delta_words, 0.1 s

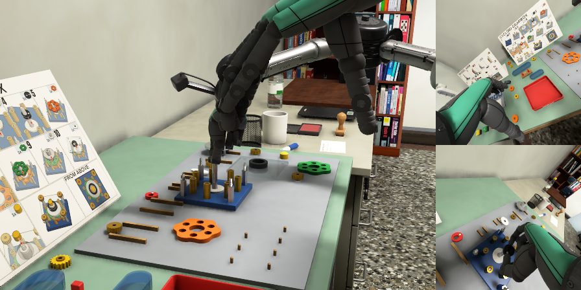R -6 323 975, -12 99 -2, -3 2 100, 12, tips 17 27 106, 17 65 108, 6 44 64, -10 43 57, -22 42 52. L 74 101 434, 0 100 0, 98 0 -22, 96, tips 15 12 123, 21 -106 124, 4 -106 125, -13 -107 122, -28 -104 102. Base. Camera 408, 0 28 96, 100 -1 0

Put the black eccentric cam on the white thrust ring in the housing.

R down 2 tipaway 0 close 3t500501499i501496498m500500500r500500500l500500500 L right 0 B500500500
